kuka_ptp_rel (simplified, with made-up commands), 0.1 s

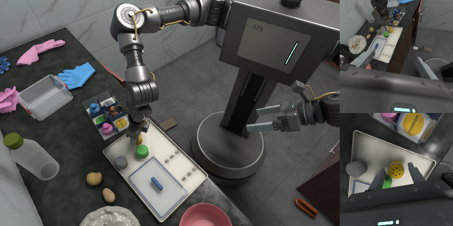R joints 104 29 -126 90 -69 5 43, 574 -328 51, 5 -17 -98, -96 -28 0, 62. L joints 83 42 -55 135 -64 1 -99, 434 61 283, 18 -78 -59, -92 7 -38, 110. Torso joints 692. Camera 896 26 848, -50 -30 -81, -51 86 0

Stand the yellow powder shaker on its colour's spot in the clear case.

R: GRIP(39.5)
